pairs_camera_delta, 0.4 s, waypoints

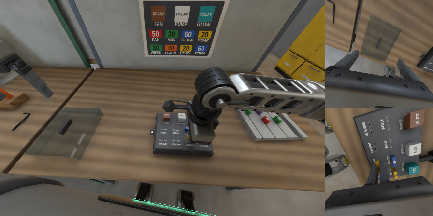R 97 98 364, 0 65 76, 4 -76 64, 8. L -370 -37 286, 0 65 76, 99 -8 7, 110. Base. Head 9 50. Camera 418, 0 -65 -76

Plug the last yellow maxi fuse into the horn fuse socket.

R: position x=+0 y=+3 z=+4 rotation rx=-0.1 ry=-0.2 rz=+0.2 grip=-8 | L: position x=+0 y=+0 z=+0 | base forward=+0 left=+0 turn_left=+0.0 | head pan=-0.1 tilt=+0.0
